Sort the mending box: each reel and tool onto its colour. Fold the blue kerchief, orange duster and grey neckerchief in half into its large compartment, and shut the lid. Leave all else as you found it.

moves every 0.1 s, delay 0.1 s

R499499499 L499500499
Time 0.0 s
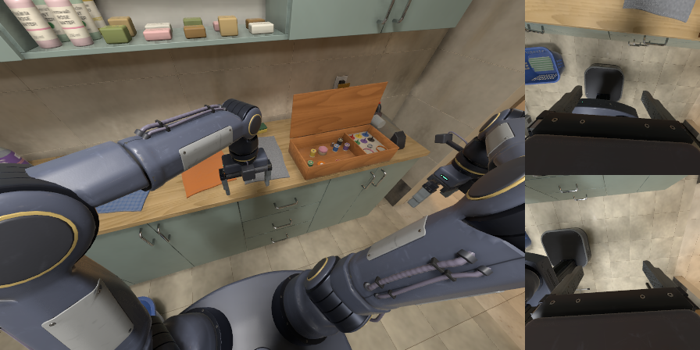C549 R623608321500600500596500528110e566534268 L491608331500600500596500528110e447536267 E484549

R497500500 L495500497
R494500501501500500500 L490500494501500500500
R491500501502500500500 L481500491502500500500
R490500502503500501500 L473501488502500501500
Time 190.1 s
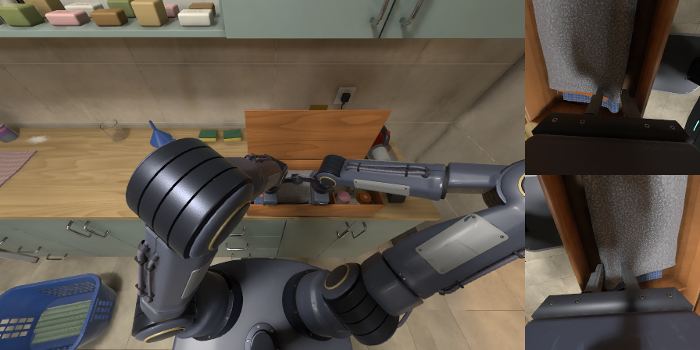C553 R550650336500598520507480598032e607557284 L509650336500598520500520402032e486539273 E500553

R499487496496501500500 L499487497496500500500
R499486496496500500503 L499487497496500500503e495498498
R499486497496500500500 L499486496496500500500e496498497
R500485498497500500507 L499485497496500500507
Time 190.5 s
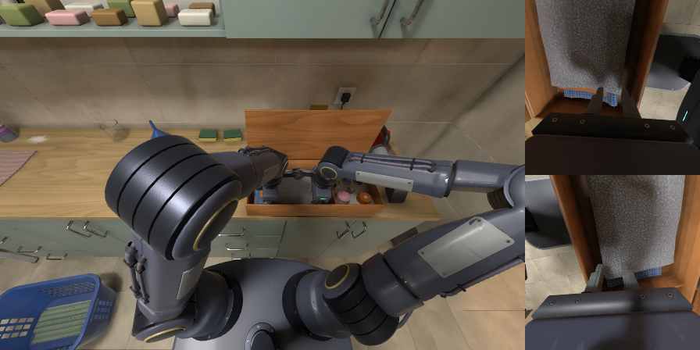C553 R550645335500599514507486599032e607556282 L509645335500599514500514401032e483538272 E500553

R499481498496500500500 L499481498496500500500
R499477498496500500505 L499478498496500500505
R499472499496500500500e498496496 L500473499496500500500
R499471498495500499504e498497498 L499470499495500500504
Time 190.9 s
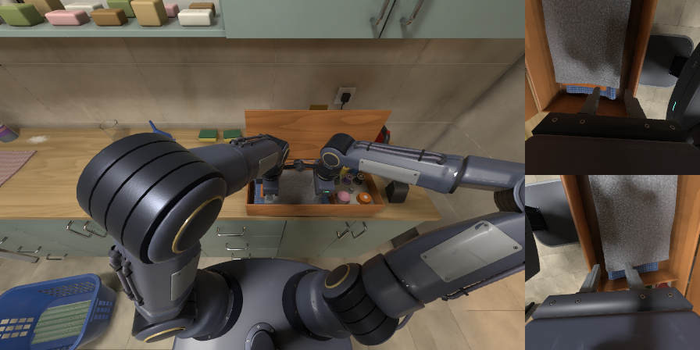C553 R550636334500600508507492599044e606554280 L509636335500600508500508400044e479536271 E500553

R499473498495500499500 L499472499495500500500
R499476499496500500500 L499477499496500500500
R499482499497500500500 L499483499497500500500
R499489498498500500500 L499488499
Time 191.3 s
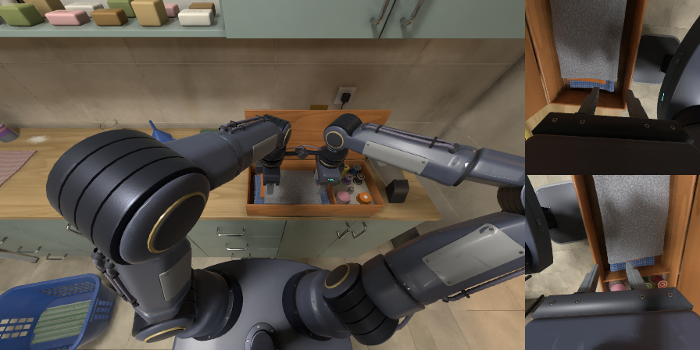C553 R550625334500600502507498600048e604552279 L509625335500600501499501400048e475535271 E500553

R499495499 L499494499499500500500
R499497499499500500500
hold
hold
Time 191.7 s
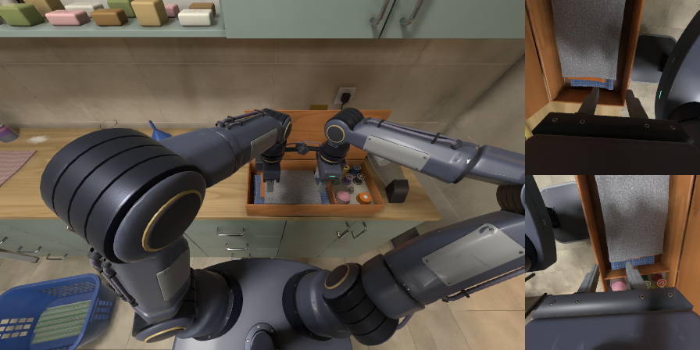C553 R550623334500600500507500600048e604552279 L509623335499600500499500400048e474534271 E500553

R501500498 L498499499499498500500
R502499497500501500500 L496498500497496500500
R503499496500502500500 L494497501494495500500
R502499497 L493497501493493500500
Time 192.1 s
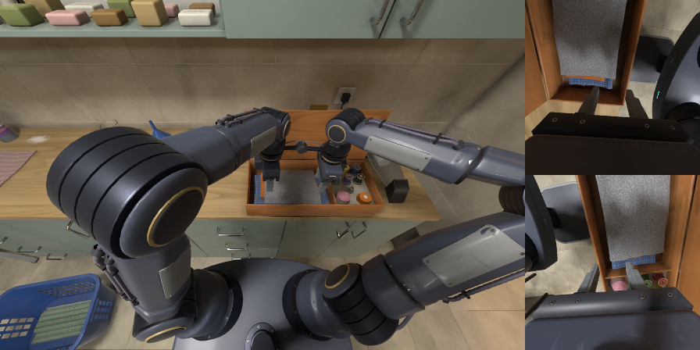C553 R551623334500600500508500600048e604552278 L508623335499600497503497400048e475535272 E500553

R502499497501502500500 L491496502491491500500
R503498496501502500503 L489494502489489500500
R503498495500502500500 L489494503488488501500
R504499495500502500500 L489494503488488501500e507508518
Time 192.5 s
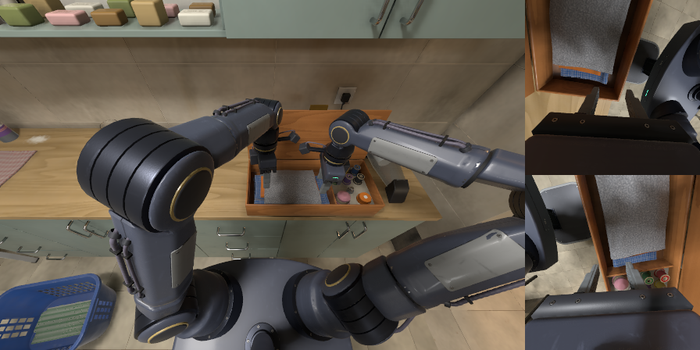C553 R553623333500600500511500599049e604550275 L504621336501598482518482403048e475536277 E500553

R505499494500503499500 L489494503488488501500
R506498493500503499500 L489493503488488500497
R505497493500503500500 L489493503488488500497
R505498494500503500500 L489493503488488501500
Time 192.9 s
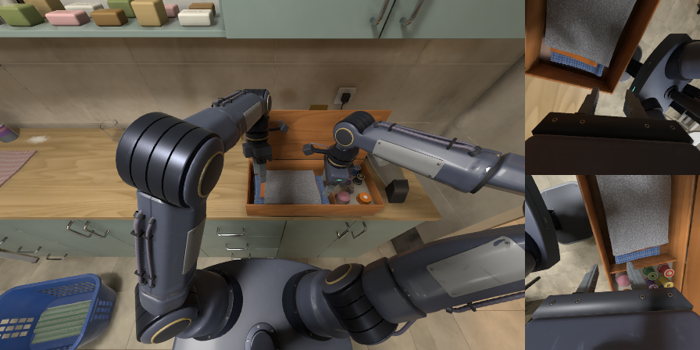C553 R555623330500600500515500599051e603549271 L500618338504594465535466413048e477540285 E500553

R506498493500503500500 L489493503487487501500
R507498493500504500500 L490494503488488500500
R508498492500505500500e498496487 L490493503488488500500
R509497491500504500500 L490493503488488501500
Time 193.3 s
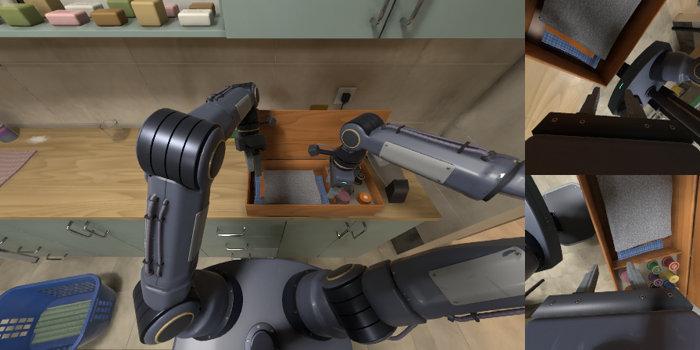C553 R558622328500600500520500598051e601546265 L496616340511586450550451428045e476544294 E500553

R510497490500504500500 L490493504487487501500
R509497490500505500500 L490493504488488501497
R509498491500505500500 L490493504488488500500e485510519
R509498491500505500503e498498487 L490493504487488500500e464508521
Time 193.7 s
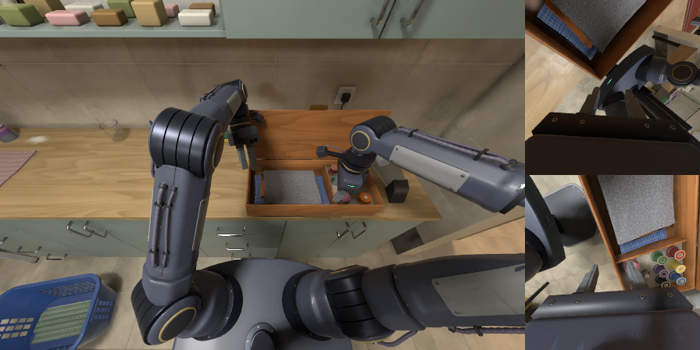C553 R562621324500600501527500596051e599544258 L492613342520576438562441449045e474548302 E500553

R509498490499505500500e502501489 L490493504488488501500e446508522
R509497490499504499500e506504490 L490492504489488501500e440511520
R509497491500504499500e509506491 L492492504489489500500e442517519
R509498491500505500500e510507492 L493492504489489500500e444522518
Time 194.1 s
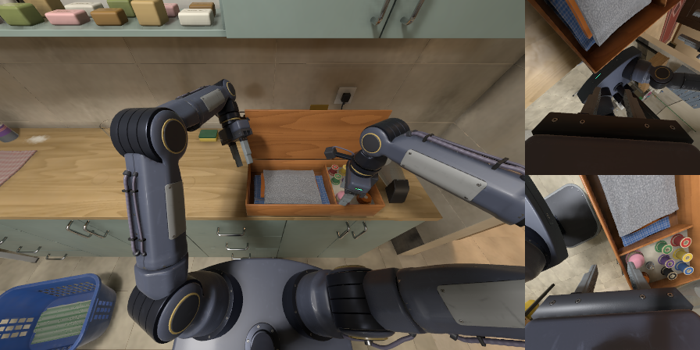C553 R567620321500600500533500594054e601545253 L488610344531564430570435472042e454552311 E500553

R509498491500505500500e511508492 L492493504490489500500e446528517
R509498491500504500500e510508491 L492493504490489500500e449533515
R509497490500504500500 L492492505489488500500e455537514
R510497490500505500500 L492491506488488500500e462537511
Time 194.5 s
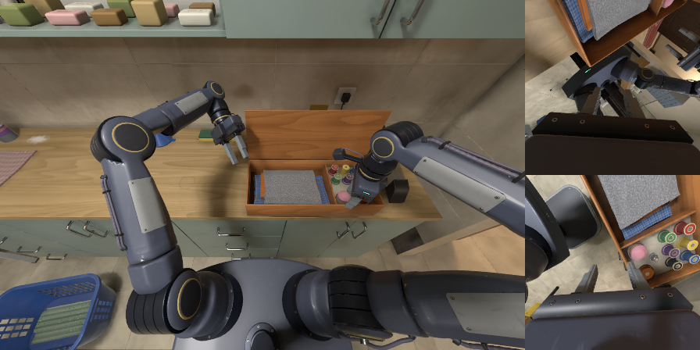C553 R571620317500600500540500592054e606549249 L485607347543553427574433494042e431563318 E500553

R510498490500505499500 L493491507488488500500e474529508
R511498490500505499500 L495491508488488500500e485517504
R511498490500505500503 L497492508487488500500
R510498490499505500500 L498493509487488500500
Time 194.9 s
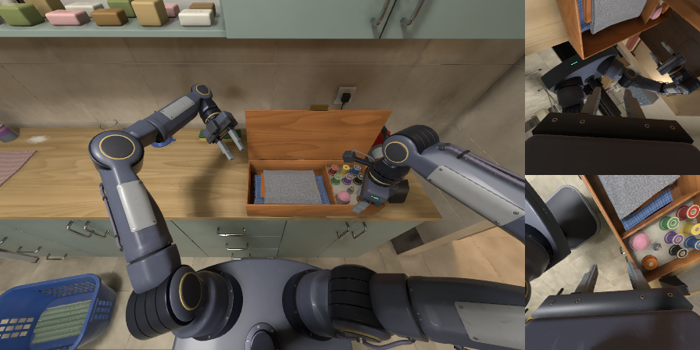C553 R576619313500600501547499588054e610553244 L482604350556540427573435520042e419575321 E500553

R510497490499505500500 L499494510488487500500
R510497490500505500500e509512491 L500494512488487501500
R510498490500505500500e511515492 L500493512488488501500
R510498491500505500500e510513494 L501494512488488500500
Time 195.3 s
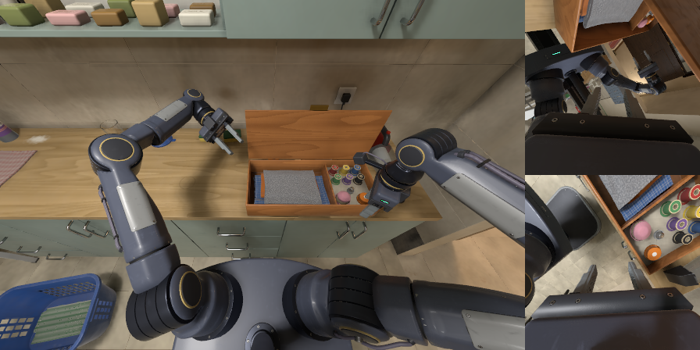C553 R580618310500600500553500585057e614557239 L482601356569527433567442545042e417577321 E500553

R509497492500505500500e509512494 L501494513488488500500
R508498491500504500500e509513494 L501494512488488501500
R509498491500504500500e507512494 L500494513488487501500
R509498491500505500500e505509492 L500494513488487500500
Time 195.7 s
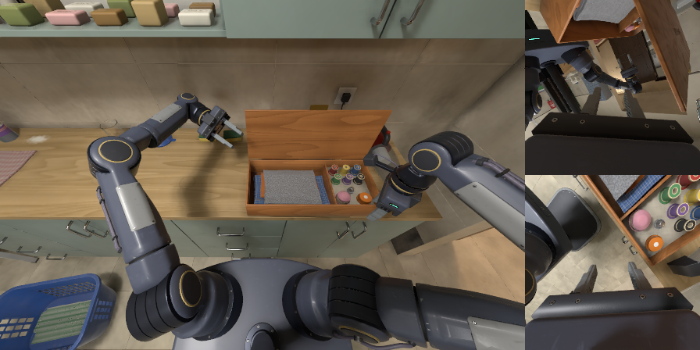C553 R584617306500600500559500581057e618563236 L482599361580517442558453567042e414579321 E500553

R509498491500504499500 L500494513488488500500
R508498492500503499500 L500495514488488501500
R507498493500503500500 L500494514488487501500
R505498494500503500500 L500494513488487500500
